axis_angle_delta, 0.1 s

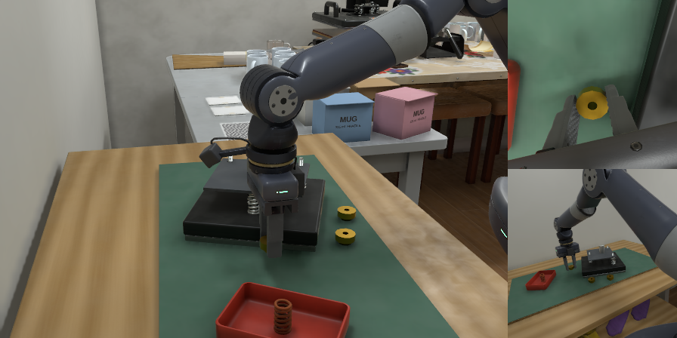R 567 320 55, 0 -1 -100, 40 -92 0, 31. Base. Camera 465 999 444, 17 -91 -37, -98 -18 0

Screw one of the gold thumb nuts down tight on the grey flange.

position: 0.2 -0.2 3.0; rotation: 0.00 0.01 1.00 23.9; gripper: 0.0
base: 0.0 0.0 0.0
